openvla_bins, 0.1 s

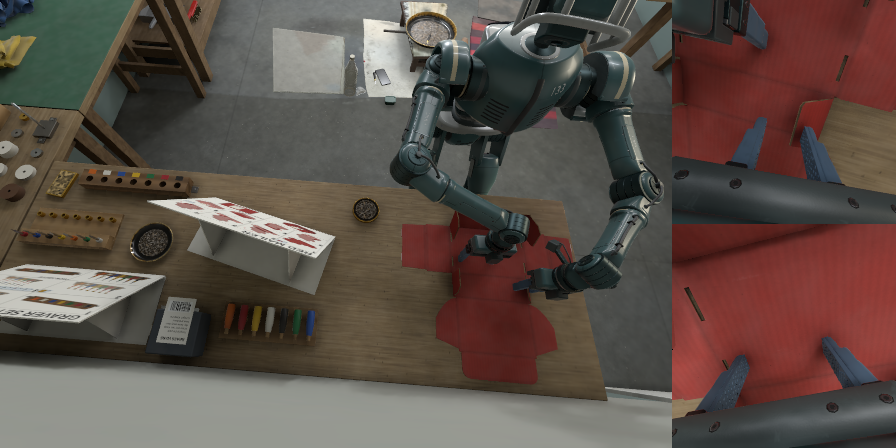R 435 108 928, -3 46 89, 100 7 -1, 86. L 534 180 847, -18 36 91, 98 16 13, 41. Base. Camera 906, 2 -37 -93

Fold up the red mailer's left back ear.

128 128 128 128 128 128 199 123 130 134 128 128 129 86 128 128 128
